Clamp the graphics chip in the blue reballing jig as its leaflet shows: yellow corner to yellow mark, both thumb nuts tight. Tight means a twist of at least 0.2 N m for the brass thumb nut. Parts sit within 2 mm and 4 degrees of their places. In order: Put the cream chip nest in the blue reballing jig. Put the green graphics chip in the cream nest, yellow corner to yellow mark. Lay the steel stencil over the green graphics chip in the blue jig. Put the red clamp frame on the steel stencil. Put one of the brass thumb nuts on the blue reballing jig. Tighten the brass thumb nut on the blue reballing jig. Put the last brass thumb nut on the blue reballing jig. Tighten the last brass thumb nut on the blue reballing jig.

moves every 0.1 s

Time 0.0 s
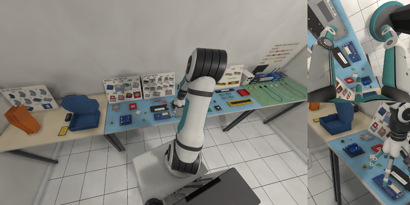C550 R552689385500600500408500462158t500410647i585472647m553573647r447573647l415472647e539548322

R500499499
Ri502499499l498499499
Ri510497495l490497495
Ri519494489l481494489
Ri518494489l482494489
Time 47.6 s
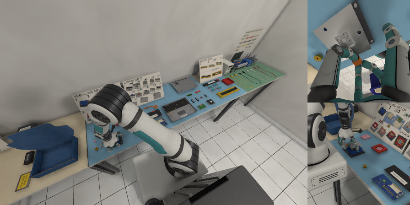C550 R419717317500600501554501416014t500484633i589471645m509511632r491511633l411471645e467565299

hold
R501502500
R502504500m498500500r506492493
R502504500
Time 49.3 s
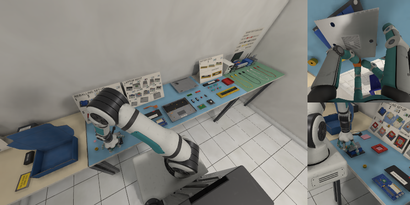C550 R419723317500600502554502416014t500488629i589471645m509510632r487513635l411471645e464570300

Rm490496494
R502498499
R502495499
R502493500t500508496m489497494r515485483
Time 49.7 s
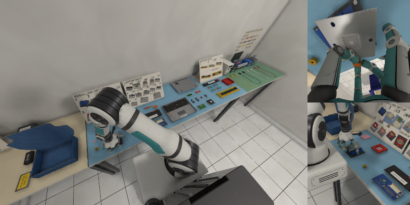C550 R419722317500600502554502416014t500488630i589471645m509510632r487513635l411471645e464569300

R501491500t500504498i499500501m491500496r514487485l501500500
R501489500t500504498r514488486
R501488499m492500496
R501489500
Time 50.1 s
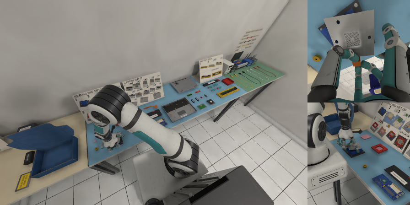C550 R419717317500600502554502416013t500486632i589471646m506512632r490513633l412471645e466566299

R501491500
R501493499m496498497r510489489l499500500
R501495499
Rt499508494m498498498r508489490
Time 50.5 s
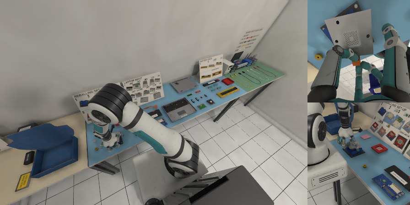C550 R419715317500600501554501416013t500485633i588471646m505512632r492512632l411471645e468564299

R501498500
hold
hold
hold
R501499500500499501500
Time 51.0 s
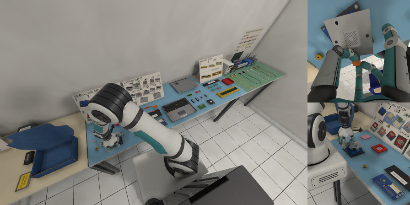C550 R419715317500600501554501416013t500485633i588471646m506512632r492513632l411471645e468564299

R502499500501497501500t499508493m498497498r507489490
R502499500501495501500
R501499500501494501500
R502500500501492501500
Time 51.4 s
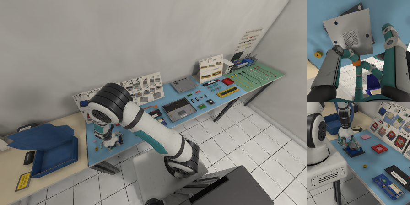C550 R419715318498600503561503421013t500485633i588471646m506512632r492513632l411471645e468564299

R502500500501491502500t499509493m499497498r506489490
R502500501501491502500
R502500501501491502500
R502500500501492502500
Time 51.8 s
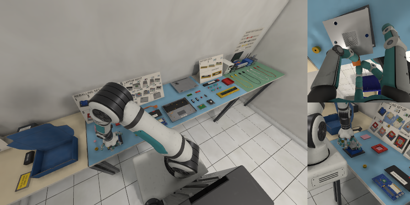C550 R419716318495600503571506430013t500485633i588471646m507512632r492513632l411471645e469564299

R502500500501493502500t499509493m499497499r505488491
R501500500501495502500
R501499500501496501500
R502499500
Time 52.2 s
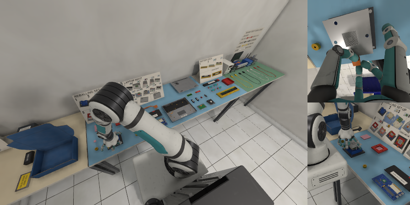C550 R420716318493600504576508436013t500485633i588471646m507511632r492513632l411471645e469563299

R502499500500498501500
hold
hold
R500499499
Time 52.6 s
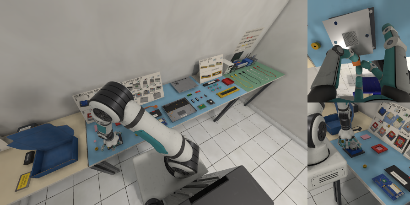C550 R420716318492600504577509437013t500485633i588471646m507511632r492513632l411471645e469563299

Rt499509492m500498498r504488491
hold
hold
R501500500500501499500
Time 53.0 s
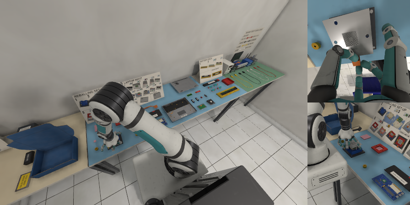C550 R419716318492600504577508437013t500485632i588471646m508510631r492513632l411471645e469563299

R501501499500502498500
R500501499500502498500t499510492m499499500r504487491
Rt499511491
R501499499501501500500t499511491r504486490
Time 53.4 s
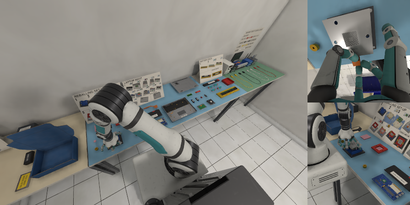C550 R419717318495600504576507435013t500485632i588471646m508510632r492513632l411471645e468564299

Rt499511491
R501499500500500500500t499511490m499499499
R501499500t499512490
Rt499512490r505485489
Rt499512490
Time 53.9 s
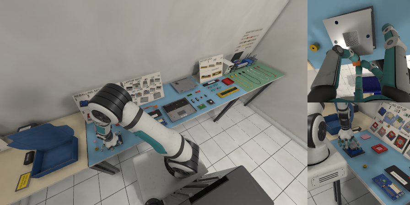C550 R419717318495600504575507435013t500485632i588471646m508510632r491513632l411471645e468564299

Rt499513489
Rt499513489m498498499r505484488
hold
Rt499513488
Rt499514488r506484487
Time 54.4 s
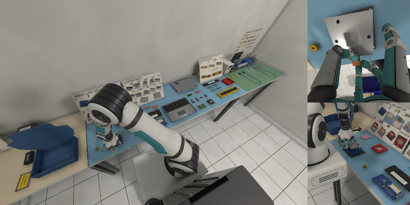C550 R419717318495600504575507435012t500485632i588471646m507509632r491512633l411471645e468564299

hold
R501498500499499500500
R501498500498498499500
hold
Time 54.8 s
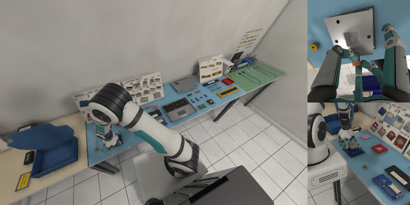C550 R419717318496600503577505436012t500485633i588471646m507509632r491512633l411471645e468565299

R502499500499499499500
R502499500499499500500
hold
R501500500
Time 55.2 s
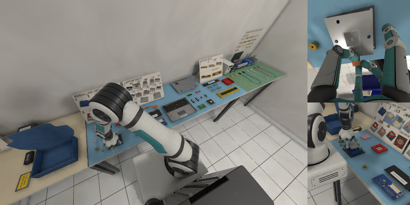C550 R419717318496600502577504437012t500485633i588471646m507509632r491512633l411471645e468565300

R501501499t499514487m499499499r506483487
R501501499
R501501499
R501502500
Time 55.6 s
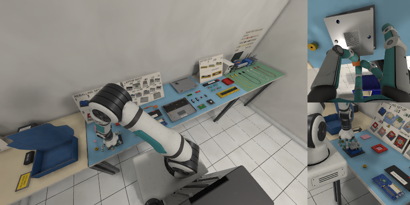C550 R419718318496600502577504437012t500485632i588471646m507509632r491513633l411471645e467565300

hold
Rt499514487m500500499
R502500499
hold
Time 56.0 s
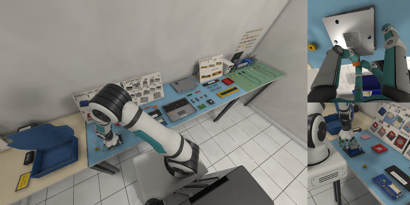C550 R419719318496600502577504437013t500486632i588471646m507510632r491513633l411471645e467566300

hold
R501499500500499500500
R501499500500498500500t499514488m500500501r505483487
R501499500500497500500
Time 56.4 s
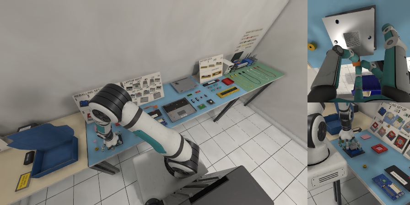C550 R419719318496600502579504438013t500486632i588471646m508510632r490513633l411471645e467566300

Rt500513489m494493492r506485488
R501500499500498500500
Rt499513489m500496497r505483488
R501500499500499500500
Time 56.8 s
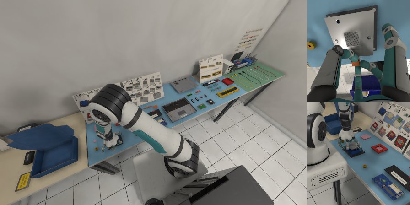C550 R419719318496600501580504440011t500486632i588471646m507507630r489512633l411471645e467566300

R501500500500499500500t499510491m501501501r505487490l501500500
Rt499509492
Rt499510492m496499497r507489491
R501499499t499510492l499500500
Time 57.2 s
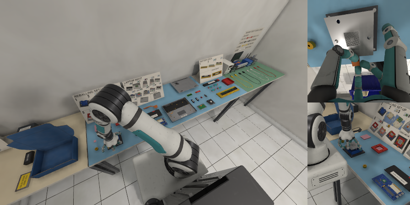C550 R419719318497600501581504441012t500486632i588471646m507508630r489512633l412471645e467566300

hold
Rt499510491m500499500r506488490
Rt499511490m500499499r507487489
Rt499511490
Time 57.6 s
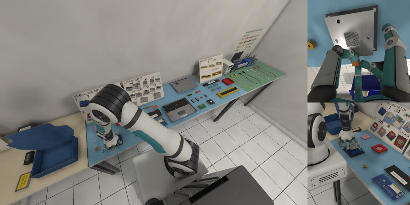C550 R419719318497600501581504441012t500486632i588471646m507508630r489512633l411471645e467566300

R501499500t499511491
R501500500t499511490m499499499
R501501500t499511490r508487489
R501502500t499512490
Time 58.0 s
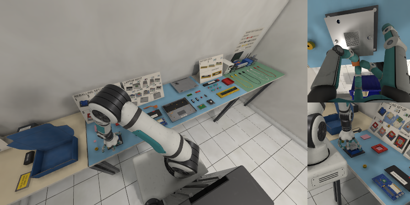C550 R419720318497600501581504441011t500486632i588471646m507507629r489512633l411471645e466567301

R501503500t499512490m498498499
R501503500t499512490r508486488
R501503499t499512490r509486488
R501502499t499512489m497498497
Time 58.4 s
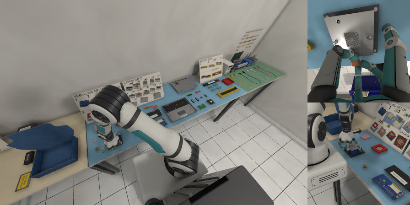C550 R419722318496600501581504441011t500486632i588471646m507507630r489512633l411471645e465568301

R502502500t499512489r509486487
R502502500
R501501499
R501500499
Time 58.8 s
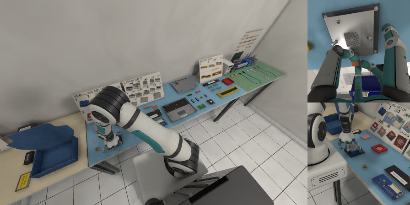C550 R419723318497600501581504441011t500486632i588471646m507507629r489512633l411471645e465569301

R501500500
Rt499512490m497498498r510486487
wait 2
Rt499506495m498499499r505493494
R501497499t500500499m500500499r500499500
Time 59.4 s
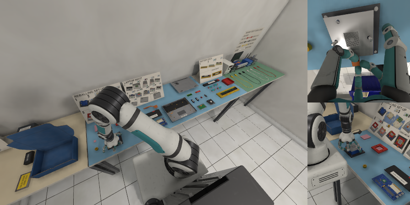C550 R419723319496600501581504441011t500486632i588471646m507507630r489512633l411471645e465569301

R501494499t500499500m500501500r500501500
R501492500t500499500m501501500r499501500
R501487502t500499500m501502501r499501500
R501483507500501500500t500499500r499501500
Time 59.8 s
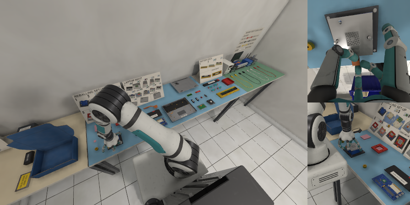C550 R419720319496600501581504441014t500484632i588471646m508508630r488513634l411471645e467567301

R500484519500505500500t500495500i503499499m504505501r497504500l497499499
R499488531500508499500t500492500i513496492m506509501r496507499l488496493
R498492541499510499500i515495491m505509502r498505499l485495491
R497496548499511499500i513496492l487496492
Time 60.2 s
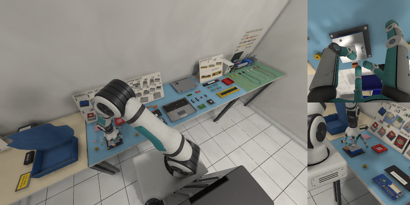C550 R418714332497600501574503432028t500477632i598468640m513515631r485518633l401468640e470566307

R497498551500512499500i513496490m502504502r500501500l488496491
R497498551500512499500i509497492l491497493
R498499551500512500500i507498494l495499496
R498500550500512500500l496499496
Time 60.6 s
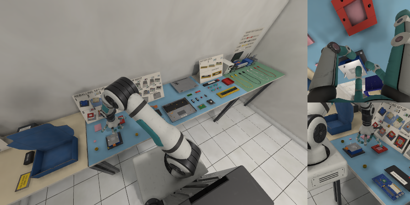C550 R417714352499600500562501421032t500476632i610464632m514519632r486519633l390464632e471572318

R498500545500511499500
R498500539501510499500l498499498
R498502532501508500500l498499498
R499503524500506500500l497499497
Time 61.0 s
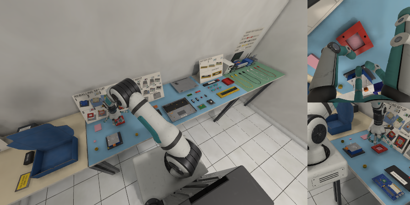C550 R415715373500600500547500412032t500476632i612464630m514519633r485519633l388464631e471580326

R500505515500504500500
R500506507l499500499
R501505502
R501503500
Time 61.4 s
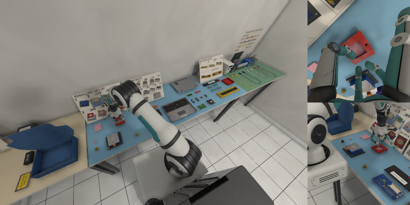C550 R415718377500600500544500410032t500476632i612464630m514519633r485519633l387464629e471585328

hold
hold
hold
Rt500497502m501503502r499503502
Rt500483511m510514511r491514511
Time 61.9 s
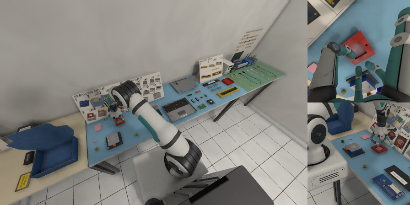C550 R415718377500600500544500410036t500474634i612464630m515521634r485521634l387464629e471585328

Rt500460517m524533517r476533517
Rt500448513m530542513r470542513
Rt500454503m527537503r473537503
Rt500471497m516522498r484522498
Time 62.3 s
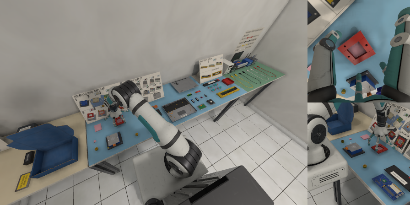C550 R415718377500600500544500410144t500418649i612464630m546564649r454564649l387464629e471585328

Rm510513497r490513497
hold
hold
R501502500t500506500m499499500r501499500
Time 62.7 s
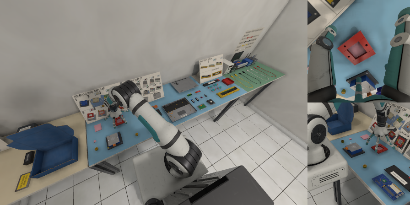C550 R415718377500600500544500410158t500410647i612464630m553573647r447573647l387464629e471585328

R500505500t500511500m496495500r504495500
R500507500t500513500m494493500r505493500
R500507500t500510499m494492499r506492499
R501507499t500506499m494492499r506492499
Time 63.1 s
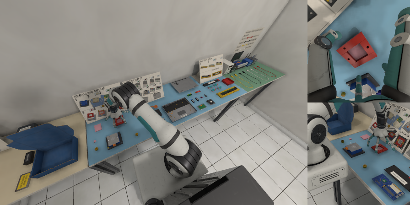C550 R415722377500600500544500410139t500425646i612464630m546564647r454564647l387464629e470587329

R501507499t500504500m494491500r506492500
R501506499t500504500m494491500r506492500
R501506500t500505500m497496500r503496500
R501506500t500506500m497496500r502496500
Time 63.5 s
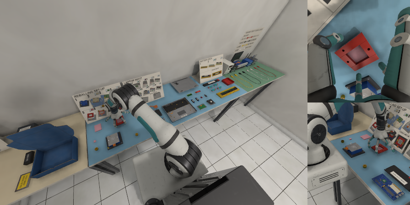C550 R415726377500600500544500410122t500431646i612464630m540556647r459556647l387464629e469590330

R501506499t500499501m499499500r500499500
R501504499t500502501i498500501m496494500r504494500l502500502
R501502499t500498500i500500499m499499500r501499500l500499500
Rt500502500i501500499m499499500r501498500l500499500
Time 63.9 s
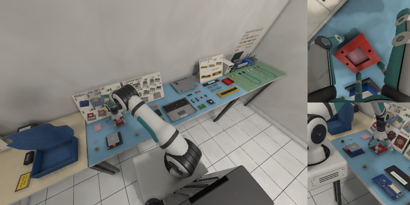C550 R414728377500600500544500410117t500431647i611464630m538552647r461553647l387463629e468592330

Rt500504500m498498500r502497500l500500499
R502499500t500512500i499501502m494491500r507491500l503501502
Rt500502500i500500501m501501500r500501500l499500500
Rm501500500r500501500
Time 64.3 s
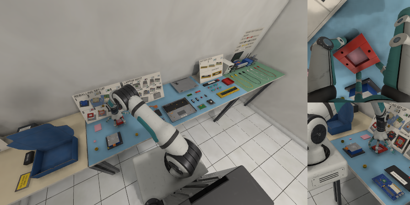C550 R415728377500600500544500410104t500439647i612464630m535548647r465548647l389464630e468592330

Rt500499500m499499500r501499500
Rt500505500m496494500r504494500
Rt500509500m494492500r506491500
Rt500511500i502499498m494492500r506492500
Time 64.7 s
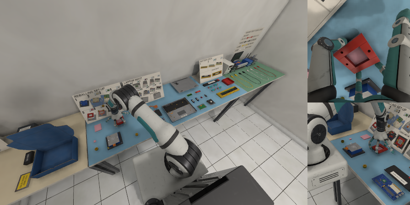C550 R415728377500600500544500410098t500442647i611464631m533545647r467545647l388463629e468592330

Rt500506500m499500500r500499500
Rt500505499i501500499m497496499r503496499l501501502
Rt500512498i497501503m494490498r506490498l504502504
Rt500517497i493502506m491486497r509486497l506502505
Ri492502506l506502505
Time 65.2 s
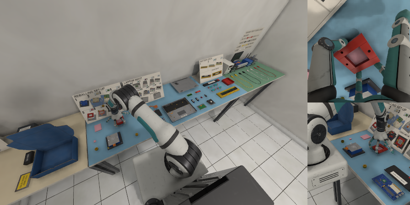C550 R415728377500600500544500410094t500443647i609465633m531544646r469544646l391465632e468592330

Rt500519496i493502506m491485497r509485497l506502505
Ri494502505m492485497l506502505
Ri494502504l506502504
Ri496501503m493485498l506502504
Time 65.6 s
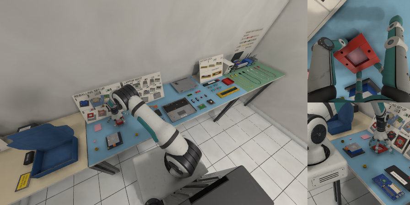C550 R415728377500600500544500410093t500443647i602467638m530544646r469544646l397467637e468592330

R501494499i499500501l506502504
R501489499r507485498l507502504
R501483499l507502504
R501476496
